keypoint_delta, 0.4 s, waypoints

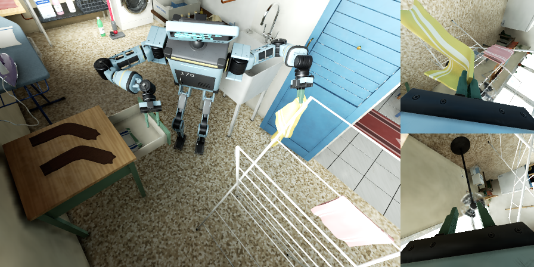R -167 839 650, 22 43 -87, 97 0 24, 43. L 616 709 769, 4 67 -74, 20 -73 -65, 3. Base. Camera 1806, 8 81 59, 100 -10 0

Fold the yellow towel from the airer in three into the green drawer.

R500500500 L447512476458502503467495498 B500500500
